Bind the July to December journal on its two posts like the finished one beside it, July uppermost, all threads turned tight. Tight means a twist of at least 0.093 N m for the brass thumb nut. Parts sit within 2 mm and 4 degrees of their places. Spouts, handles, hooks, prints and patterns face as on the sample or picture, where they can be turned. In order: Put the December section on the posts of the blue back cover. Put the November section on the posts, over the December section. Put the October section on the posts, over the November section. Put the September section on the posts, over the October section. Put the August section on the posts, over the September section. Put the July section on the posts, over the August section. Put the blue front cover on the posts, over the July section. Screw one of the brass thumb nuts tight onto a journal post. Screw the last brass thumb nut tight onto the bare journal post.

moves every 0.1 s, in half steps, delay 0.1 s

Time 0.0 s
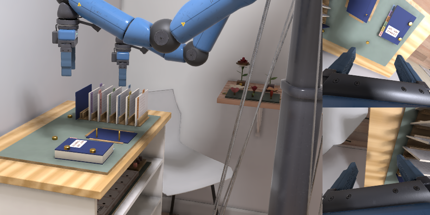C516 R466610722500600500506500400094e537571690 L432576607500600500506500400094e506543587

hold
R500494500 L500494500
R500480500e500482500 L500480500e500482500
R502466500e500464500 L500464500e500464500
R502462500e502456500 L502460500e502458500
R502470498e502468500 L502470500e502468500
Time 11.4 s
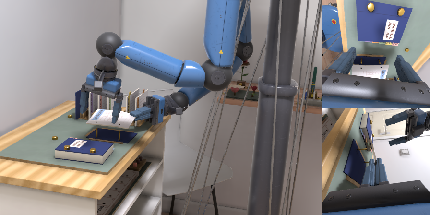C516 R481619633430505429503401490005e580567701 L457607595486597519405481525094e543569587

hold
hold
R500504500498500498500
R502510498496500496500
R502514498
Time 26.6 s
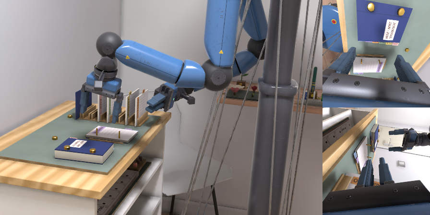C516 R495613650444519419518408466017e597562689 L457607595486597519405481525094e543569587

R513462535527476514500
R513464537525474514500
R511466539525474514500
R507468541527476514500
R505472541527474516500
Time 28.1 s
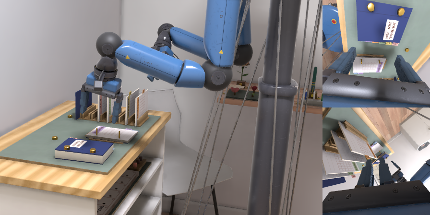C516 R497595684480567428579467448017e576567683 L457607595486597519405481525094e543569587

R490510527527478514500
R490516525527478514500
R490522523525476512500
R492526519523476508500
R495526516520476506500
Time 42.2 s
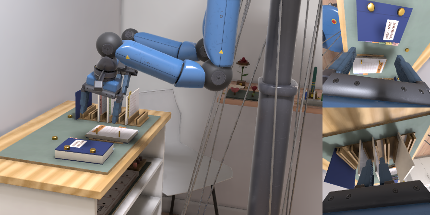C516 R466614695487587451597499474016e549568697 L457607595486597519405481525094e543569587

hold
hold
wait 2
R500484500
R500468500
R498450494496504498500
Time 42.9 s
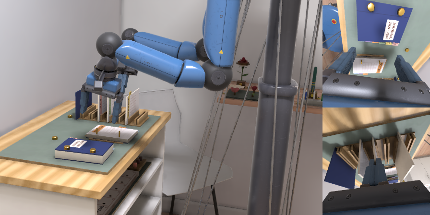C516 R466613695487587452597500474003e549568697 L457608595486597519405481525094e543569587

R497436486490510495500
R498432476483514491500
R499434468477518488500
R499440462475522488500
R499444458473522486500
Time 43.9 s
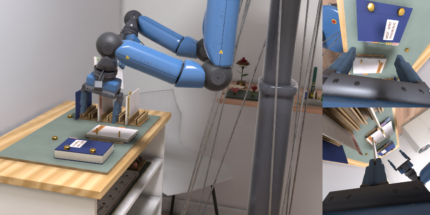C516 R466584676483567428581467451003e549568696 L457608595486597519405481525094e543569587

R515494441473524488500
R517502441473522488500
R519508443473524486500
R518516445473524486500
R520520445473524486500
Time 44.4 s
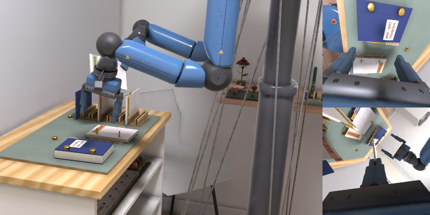C516 R470584660473550418563444446003e563569692 L457607595486597519405481525094e543569587

R520524447475524486500
R518528451475522486500
R518534455473522486500
R517538459473524486500
R517542463475524486500
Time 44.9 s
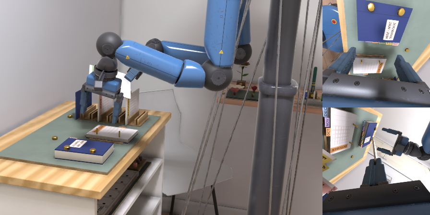C516 R475591646460533414542423451003e579567692 L457607595486597519405481525094e543569587

R515546465475524486500
R512548471475524486500
R512552477473522486500
R510554481473522488500
R507554485475522488500
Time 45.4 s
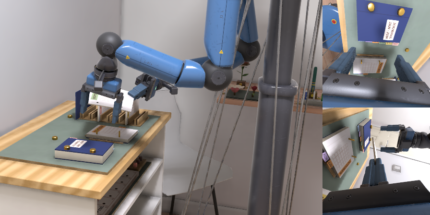C516 R479603637444518419520408465003e586566697 L457607595486597519405481525094e543569587

R507550489477520486500
R505546490479518486500
R505538492483514491500
R502528494487512493500
R500518498492508495500
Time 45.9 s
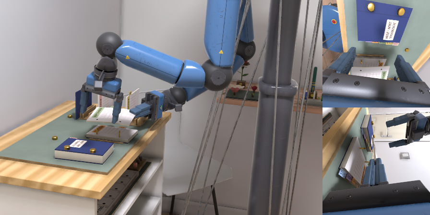C516 R481617634432509427504402483003e582566701 L457607595486597519405481525094e543569587

R500512500496504498500
hold
hold
hold
hold
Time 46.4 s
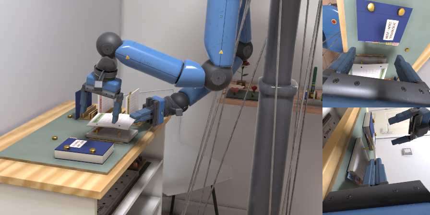C516 R481620633429508430501401487003e580567702 L457607595486597519405481525094e543569587

R500504500
R502510498500500502500
R502512498
R500514498
R500512500
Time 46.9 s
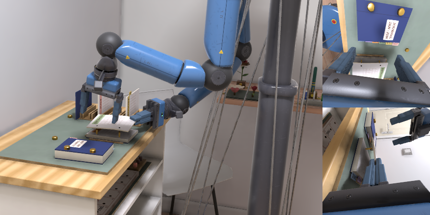C516 R481622633429508430502401487003e579567701 L457607595486597519405481525094e543569587

R500512500
R500508500
R500504500
hold
hold
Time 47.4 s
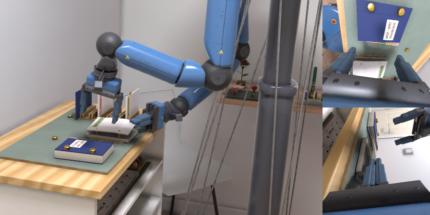C516 R481625633429508430502401487003e577567700 L457607595486597519405481525094e543569587

R500500500500500500523
hold
hold
hold
hold
hold
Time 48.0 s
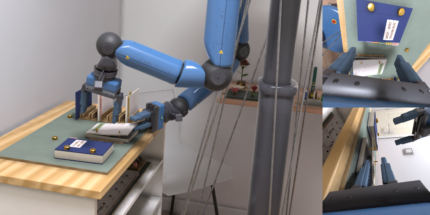C516 R481625633429508430502401487026e577567700 L457607595486597519405481525094e543569587

hold
hold
R506500504
R511500511
R519498518
R522498522
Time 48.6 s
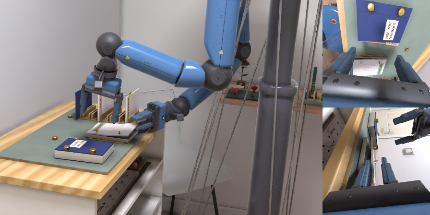C516 R483625635429508430502401487026e578567700 L457608595486597519405481525094e543569587

R528500526
R528496526500500502491
R524486526506496504500
R520476526511490507500
R520468524515486509500
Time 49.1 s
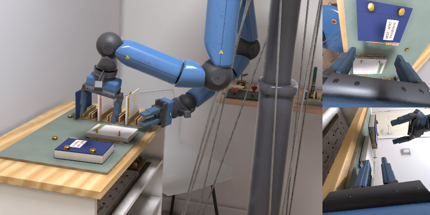C516 R489623642431508428505401484026e587565701 L457607595486597519405481525094e543569587

R522462524521482512500
R520458526525480512500
R520456528525478514500
R520456530525476514500
R517458533527476514500
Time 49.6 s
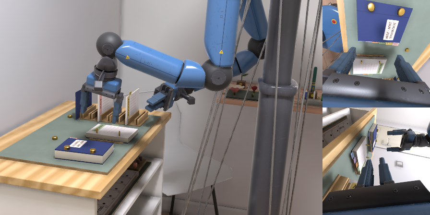C516 R495611649443517419520408466017e597562690 L457607595486597519405481525094e543569587

R513460535527476514500
R509462537527476514500
R507466539527476514500
R505470541527476514500
R499476542525474514500
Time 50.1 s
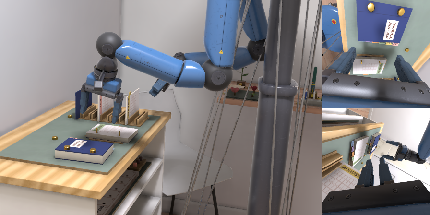C516 R499601660458533415540423450017e595562679 L457607595486597519405481525094e543569587

R495478542525474516500
R493482544527476516500
R490486547527476514500
R486488547527476514500
R486492547527476514500
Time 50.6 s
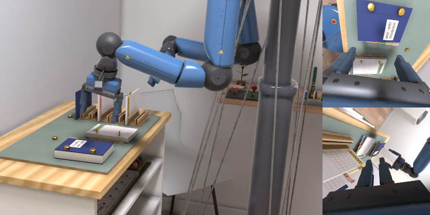C516 R497596672472550418562444445017e584565680 L457607595486597519405481525094e543569587

R486494547525476514500
R484498547525478516500
R481502543527478516500
R481504539529478516500
R483508537529478516500
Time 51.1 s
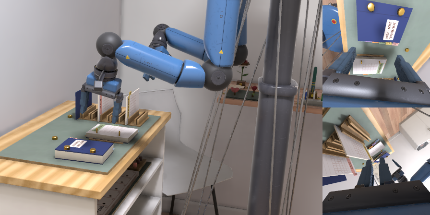C516 R493596685481566427580468450017e572568686 L457607595486597519405481525094e544569587

R481512535527480514500
R482516531527478512500
R482520529527476512500
R482522525525478512500
R484522519521480510500
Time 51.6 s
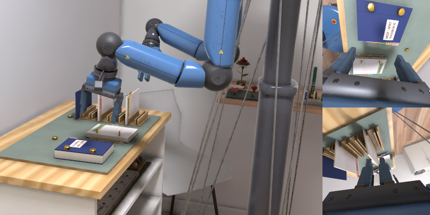C516 R487600694485581443592491463017e566569690 L457607595486597519405481525094e543569587

R487522511517482507500
R490520503513486507500
R494512500508494505500
hold
hold
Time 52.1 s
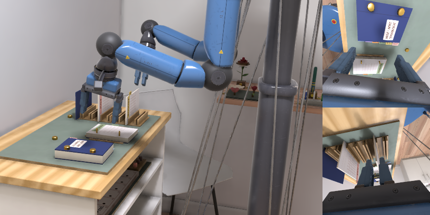C516 R484605696487586451597500474017e564569692 L457608595486597519405481525094e543569587

hold
R498510494
R497522486500500498500
R496532480
R494536479502500500500
R495530484
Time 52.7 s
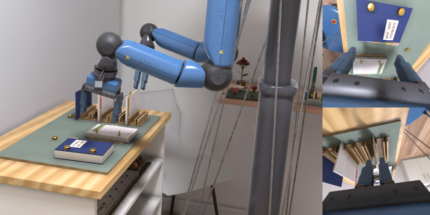C516 R484609693487587451597500474017e565569691 L457607595486597519405481525094e543569587

R497520488
R500510494
hold
R500500500
R500500500500500500482
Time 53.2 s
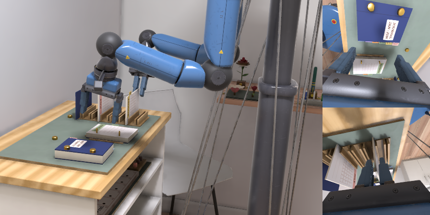C516 R483614690487587452597500474017e566569691 L457607595486597519405481525094e543569587

hold
hold
hold
hold
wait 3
R500486500
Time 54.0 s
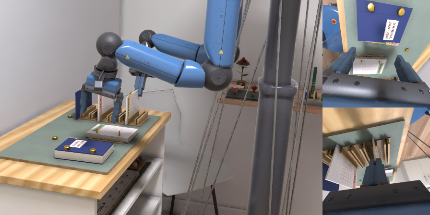C516 R483614690487587452597500474003e566569691 L457607595486597519405481525094e543569587

R500470498498500500500
R503458490494504498500
R509452483490508495500
R514454475485514491500
R515460467479518488500
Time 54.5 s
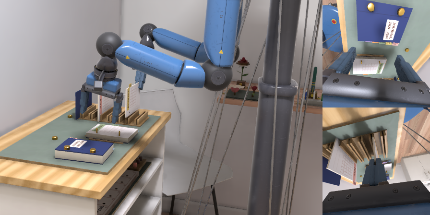C516 R484606688487585449596497471003e566569691 L457608595486597519405481525094e543569587

R515468459475520486500
R515474457473522486500
R514482455473524486500
R512486453473524486500
R510490453473522486500
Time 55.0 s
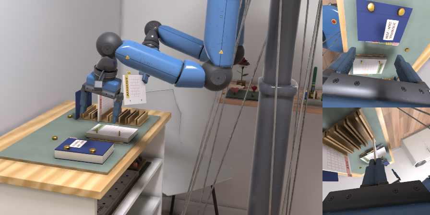C516 R488598678485574434586477455003e571568689 L457608595486597519405481525094e543569587

R508496452473522486500
R504500452473524486500
R504502454473524486500
R504504454475524486500
R502506454475524488500
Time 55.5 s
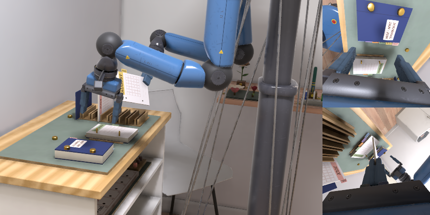C516 R490597664479558421570453447003e579567687 L457607595486597519405481525094e543569587

R499508456473524488500
R499510458473524486500
R497510458475522486500
R495512459475522486500
R493516461473524486500
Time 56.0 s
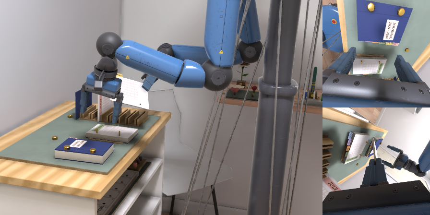C516 R490599652466541415550432447003e588565688 L457607595486597519405481525094e543569587

R493520463473524486500
R493522465473524486500
R491524467475524488500
R486530471475522488500
R486532473473522486500
